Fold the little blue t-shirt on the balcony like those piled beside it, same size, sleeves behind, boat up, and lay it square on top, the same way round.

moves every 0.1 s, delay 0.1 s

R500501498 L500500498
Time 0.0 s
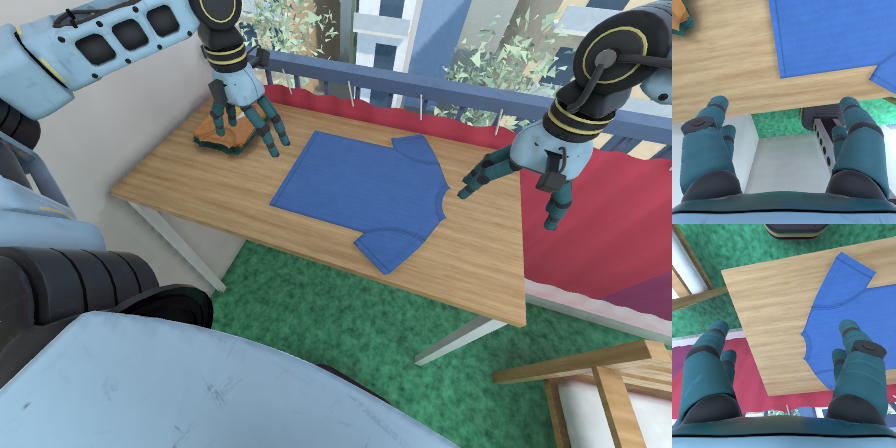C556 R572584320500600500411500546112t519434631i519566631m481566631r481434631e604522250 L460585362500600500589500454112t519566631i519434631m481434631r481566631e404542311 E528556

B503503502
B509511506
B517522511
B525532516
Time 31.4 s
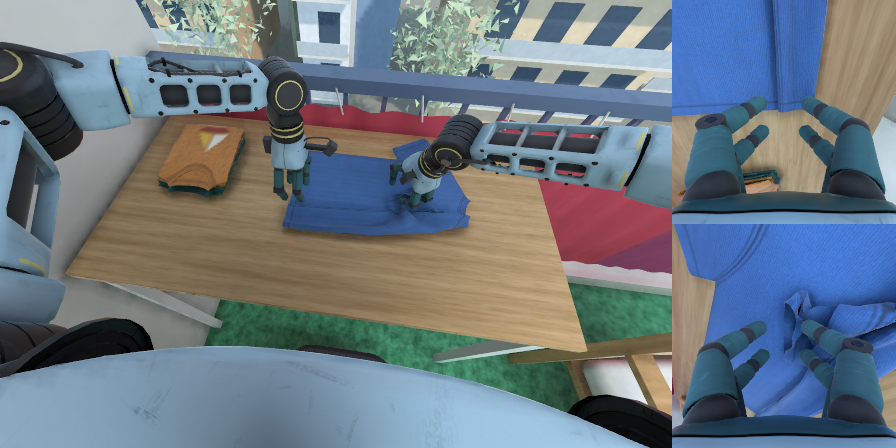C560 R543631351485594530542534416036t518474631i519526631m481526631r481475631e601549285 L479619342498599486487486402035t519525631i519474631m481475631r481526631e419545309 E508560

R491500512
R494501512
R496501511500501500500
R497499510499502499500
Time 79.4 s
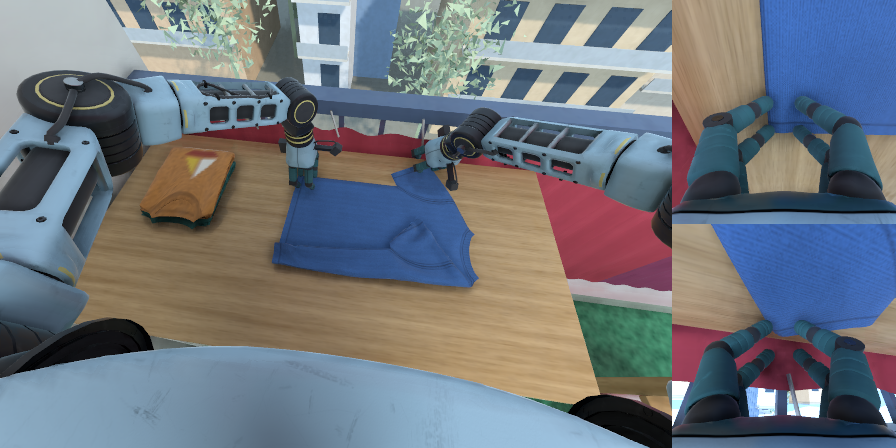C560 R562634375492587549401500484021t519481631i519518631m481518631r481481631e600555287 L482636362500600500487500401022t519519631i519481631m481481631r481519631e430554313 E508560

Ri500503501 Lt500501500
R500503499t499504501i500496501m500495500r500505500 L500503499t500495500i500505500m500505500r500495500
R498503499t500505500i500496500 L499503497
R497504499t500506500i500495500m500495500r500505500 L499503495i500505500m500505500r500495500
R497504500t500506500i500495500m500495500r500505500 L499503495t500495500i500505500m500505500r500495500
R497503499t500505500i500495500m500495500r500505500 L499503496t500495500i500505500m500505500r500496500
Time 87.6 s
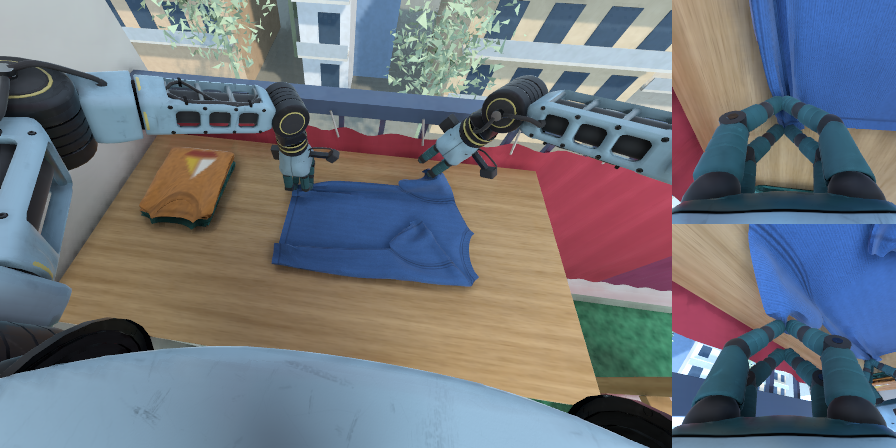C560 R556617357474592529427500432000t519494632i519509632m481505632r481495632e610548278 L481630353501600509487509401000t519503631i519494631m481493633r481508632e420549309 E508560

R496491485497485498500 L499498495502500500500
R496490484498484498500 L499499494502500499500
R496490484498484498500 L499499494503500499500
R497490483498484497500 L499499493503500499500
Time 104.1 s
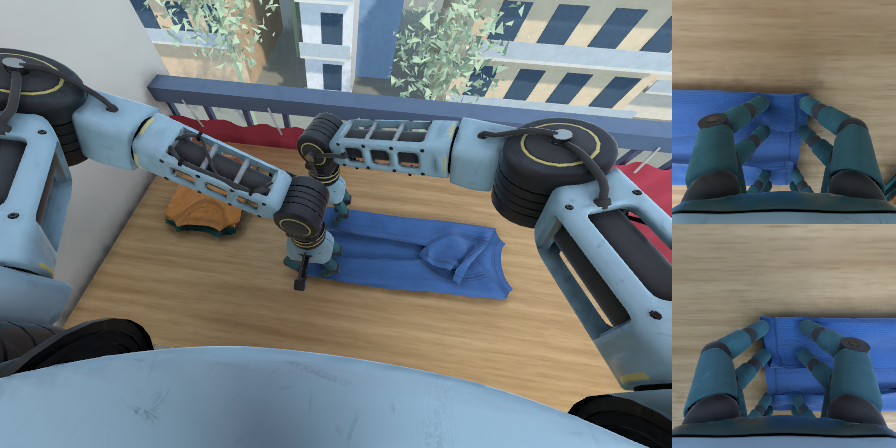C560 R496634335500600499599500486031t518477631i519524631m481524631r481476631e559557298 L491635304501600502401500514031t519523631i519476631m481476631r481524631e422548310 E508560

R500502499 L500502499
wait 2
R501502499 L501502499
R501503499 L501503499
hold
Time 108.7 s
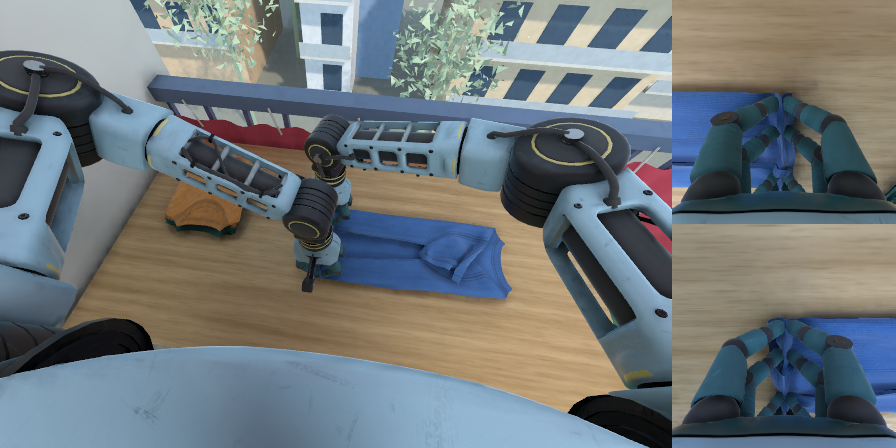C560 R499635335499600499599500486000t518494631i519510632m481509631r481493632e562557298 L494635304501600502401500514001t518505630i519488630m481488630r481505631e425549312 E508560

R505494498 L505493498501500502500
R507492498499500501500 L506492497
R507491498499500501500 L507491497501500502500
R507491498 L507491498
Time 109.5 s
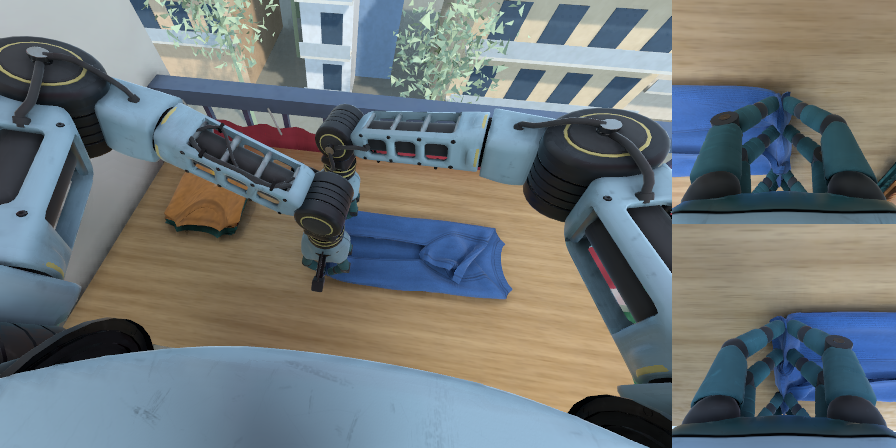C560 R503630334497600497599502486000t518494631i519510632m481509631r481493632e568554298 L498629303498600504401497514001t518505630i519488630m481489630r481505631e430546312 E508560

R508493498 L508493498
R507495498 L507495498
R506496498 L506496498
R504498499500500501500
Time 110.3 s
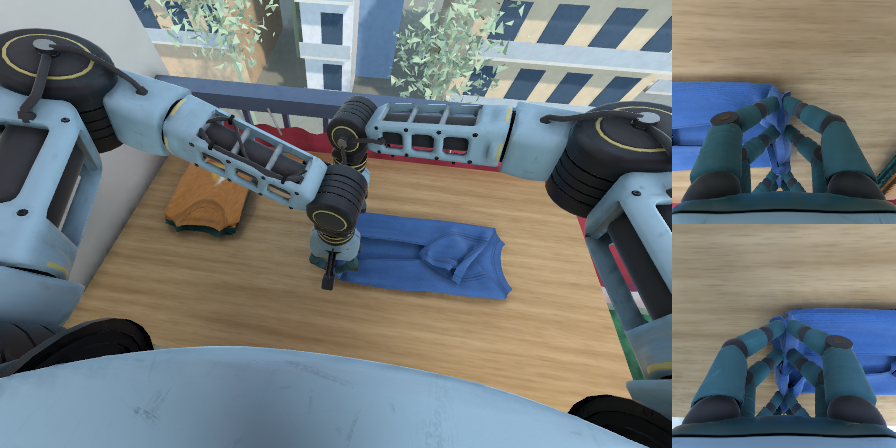C560 R507626333496600497599504486000t518494631i519510632m481509631r481493632e573552297 L501626302497600503401497514001t518505630i519488630m481489630r481505631e433545313 E508560

R503498499 L503498498501500501500
R506495498 L506495498
R509492498500500501500 L509492498
R511491497 L511491498501499501500
R512490498499500501500 L512490497
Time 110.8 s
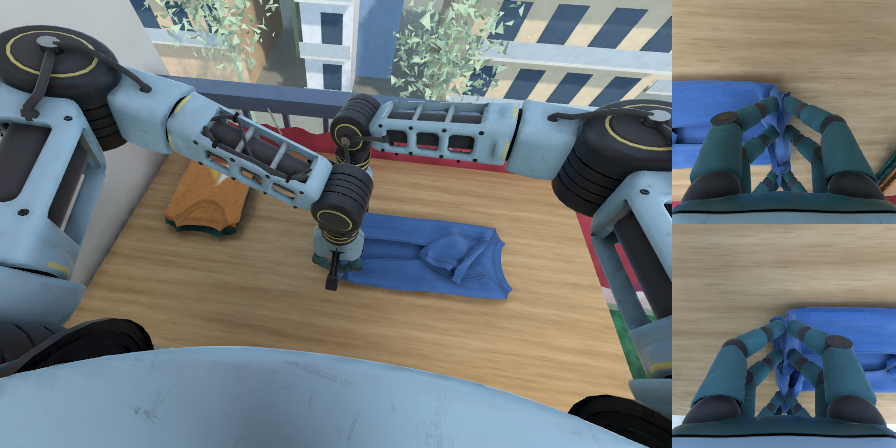C560 R508625333496600497599504486000t518494631i519510632m481509631r481493632e575551297 L503624302496600504401496514001t518505630i519488630m481489630r481505631e435544313 E508560

R513489497499500501500 L513489497501500502500
R513488497 L514488497
R514487497500500502500 L514488497501500502500
R514487497 L514488496
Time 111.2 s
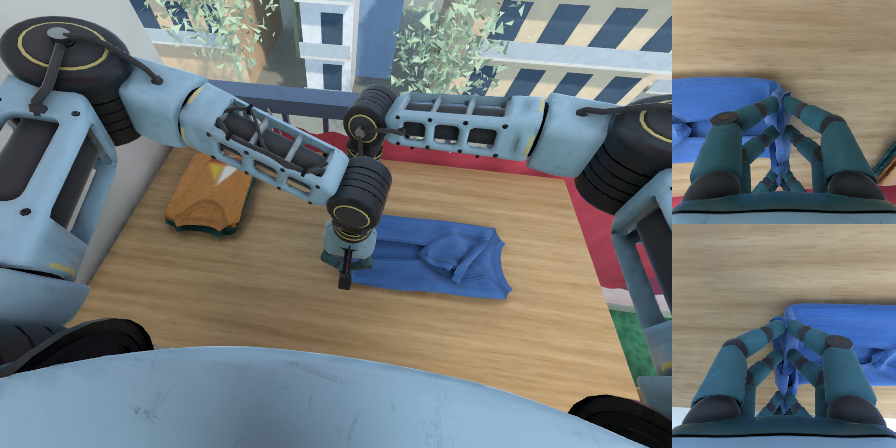C560 R512620332494600497599505486000t518494631i519510632m481509631r481493632e580549296 L507620301494600505401494514001t518505630i519488630m481489630r481505631e439542314 E508560

R514488497499500502500 L513489497501500501500
R513489497 L513489497501500501500
R512489498 L512490497
R510490498 L510491498501500501500
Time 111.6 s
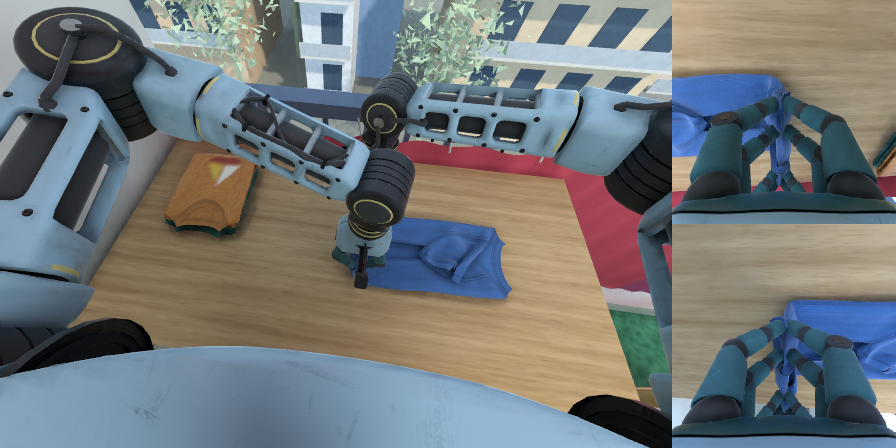C560 R517616332492600496599508486000t518494631i519510632m481509631r481493632e585547294 L512616301493600506401492513001t518505630i519488630m481489630r481505631e444541314 E508560

R508492498500500501500 L508492497
L505495498
R502499499
hold
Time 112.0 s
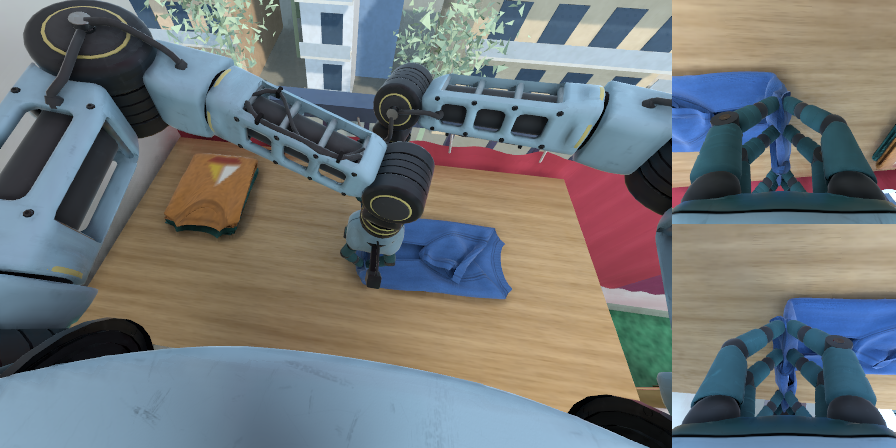C560 R520613331491600496599508486000t518494631i519510632m481509631r481493632e589546293 L515613300492599507401491513001t518505630i519488630m481489630r481505631e448539314 E508560

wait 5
R499501499
hold
hold
hold
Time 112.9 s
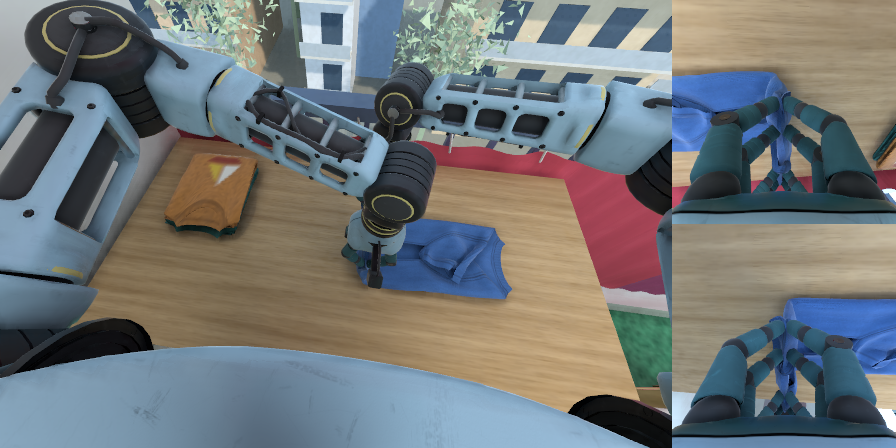C560 R520613331491599496599508486000t518494631i519510632m481509631r481493632e589546293 L515613300492599507401491513001t518505630i519488630m481489630r481505631e448539313 E508560

B500497500
B500487500
L501501499 B500474500
B500461500
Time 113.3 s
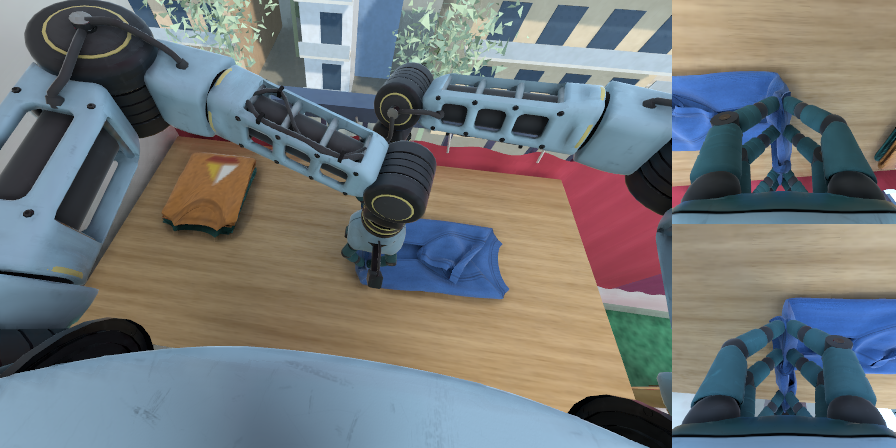C560 R521613331492600496599508486000t518494631i519510632m481509631r481493632e589546292 L516612300493600507401492513001t518505630i519488630m481489630r481505631e449539313 E508560

B500451500
L503501499500499501500 B500445500
B500443499
B500445499
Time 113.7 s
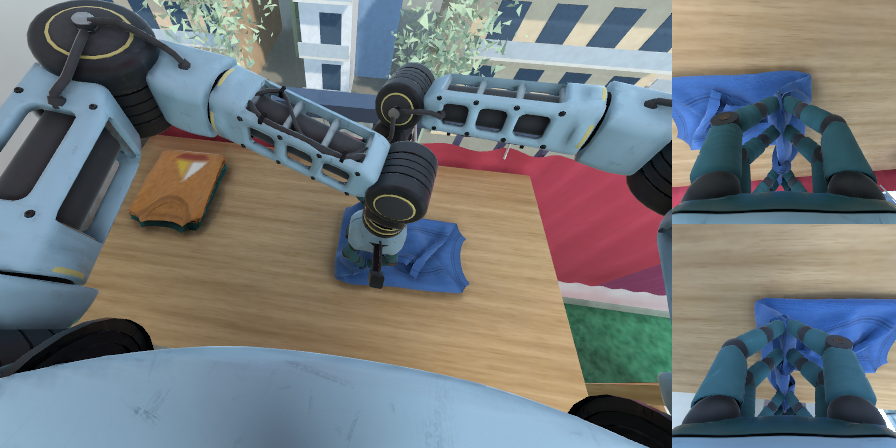C560 R520613331491599496599509486000t518494631i519510632m481509631r481493632e585546293 L515613300492599507401491513001t518505630i519488630m481489630r481505631e445539314 E508560

B500450500
B500459500
B500470500
B500484500
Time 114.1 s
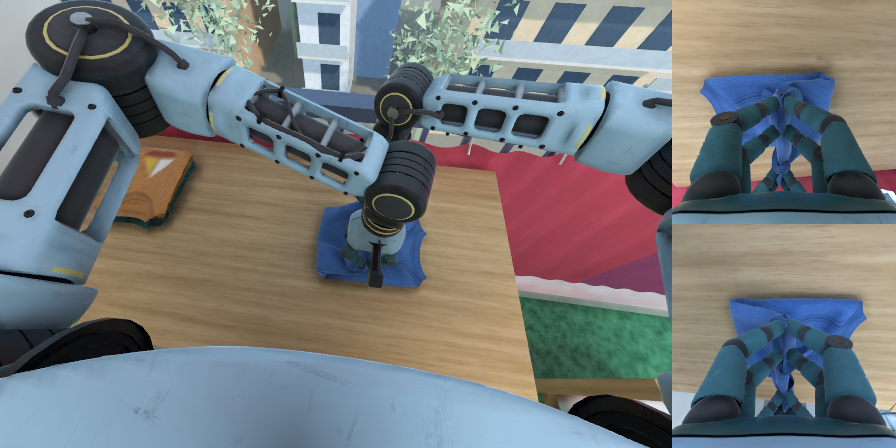C560 R520613331490599496599509486000t518494631i519510632m481509631r481493632e586546293 L515613300491599507401490513001t518505630i519488630m481489630r481505631e445540314 E508560

hold
hold
hold
hold
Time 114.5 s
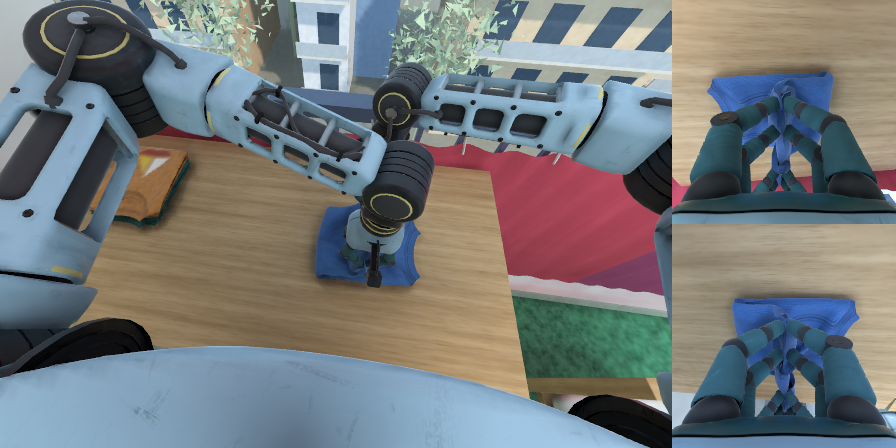C560 R520613331491600496599508486000t518494631i519510632m481509631r481493632e589546293 L515613300492599506401491513001t518505630i519488630m481489630r481505631e448539313 E508560

hold
hold
hold
hold
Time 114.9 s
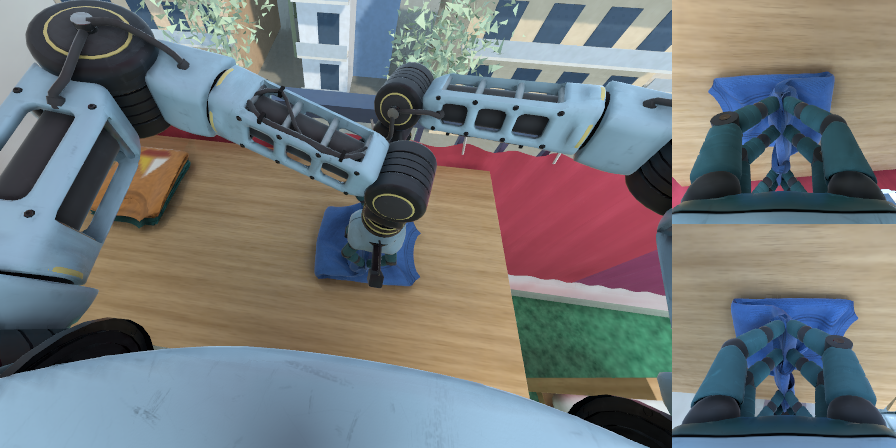C560 R520613331491599496599509486000t518494631i519510632m481509631r481493632e588546293 L515613300492599506401491513001t518505630i519488630m481489630r481506631e448540314 E508560

hold
hold
hold
R502503499500500501500 L502503499500500501500
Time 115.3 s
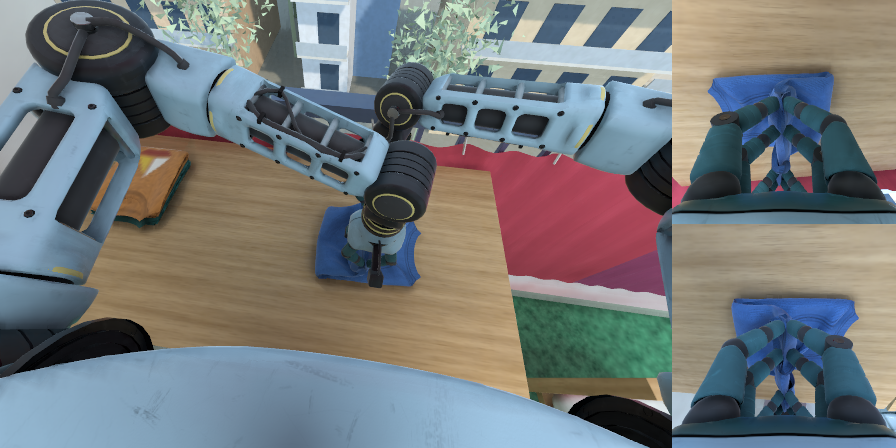C560 R520613331491599496599508486000t518494631i519510632m481509631r481493632e589546293 L515613300492599506401491513001t518505630i519488630m481489630r481506631e448540313 E508560

R504505498 L504505498
R507508498501500502500 L507508497500500502500
R508509497501500503500 L508509497501500502500
R509510497501500503500 L509511497501500503500
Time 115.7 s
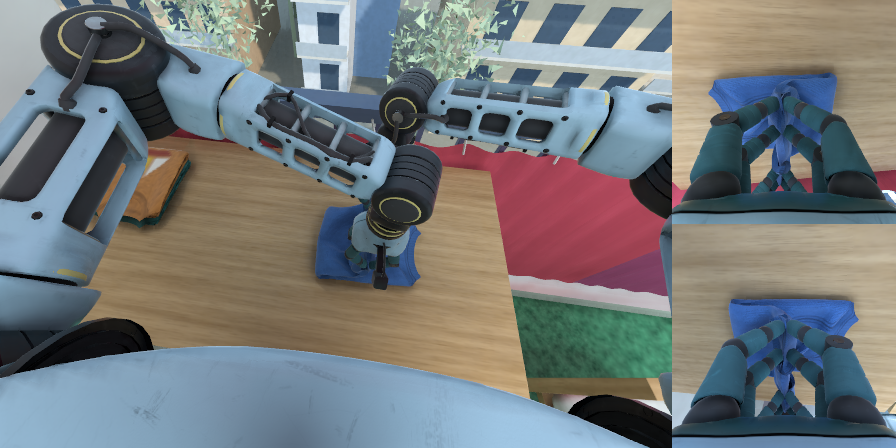C560 R522614331489599496599510486000t518494631i519510632m481509631r481493632e590547292 L517614300490599506401489513001t518505630i519488630m481489630r481506631e450540313 E508560

R510510497500500503500 L510511498501500503500
R511512497500500503500 L511512497501500503500
R511513497500501504500 L511512497501500503500
R511513497501501504500 L512513497501500503500
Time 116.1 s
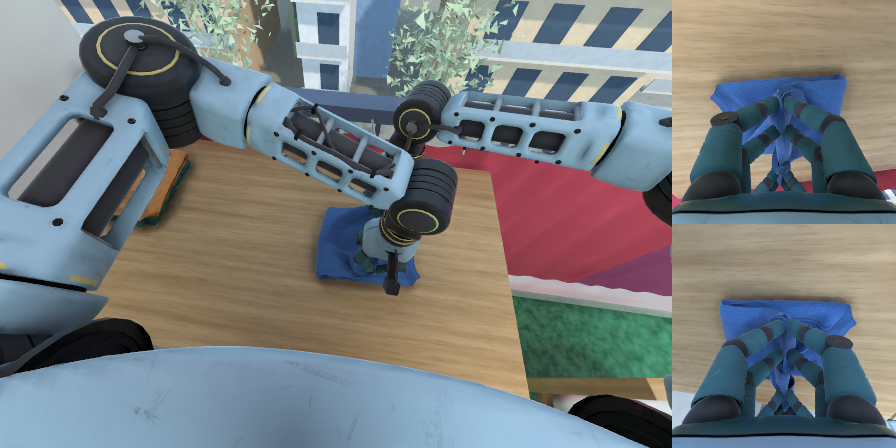C560 R525618330485599497598514486000t518494631i519510631m481509631r481493632e594549290 L521618299486599507402485512001t518505630i519488630m481489630r481506631e456542313 E508560

R511513497501501504500 L512513498501500504500
R511513497501500504500 L512514497501500504500
R511513498501500504500 L511513497501500504500
R511512498501500504500 L511513497501500504500
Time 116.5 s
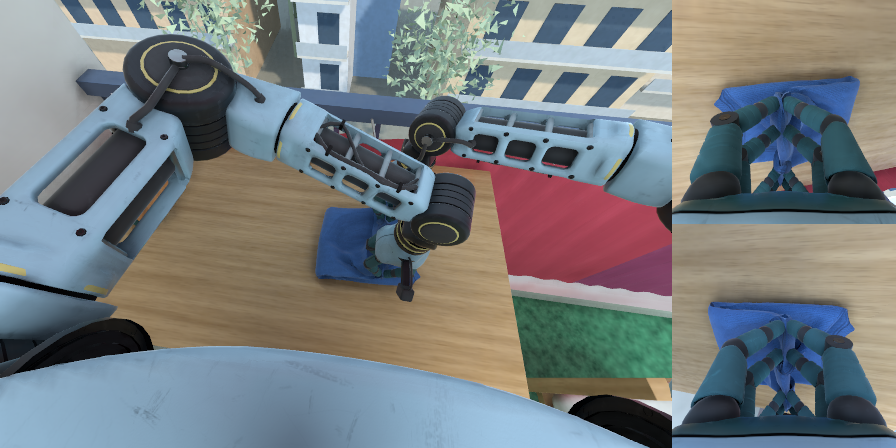C560 R529623330480598498597519485000t518494631i519510631m481509631r481493632e599552287 L525623299481598508403480512001t518505631i519488630m481489630r481506632e464545311 E508560

R510512497501500504500 L510512498501500504500
R509512498501500504500 L509512498501500503500
R508511498500500504500 L509510498501500503500
R507510498500500504500 L507509498500500503500
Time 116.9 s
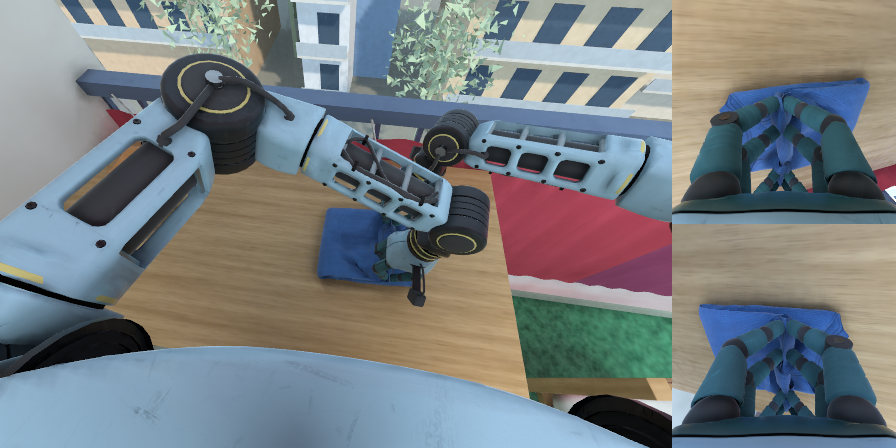C560 R533627330475597499596524486000t518494631i519510631m481509631r481493632e603554284 L528627298476597509404475512001t518505631i519489630m481489630r481506632e470548309 E508560

R506508498 L506508498
hold
L501503499501500500500
hold
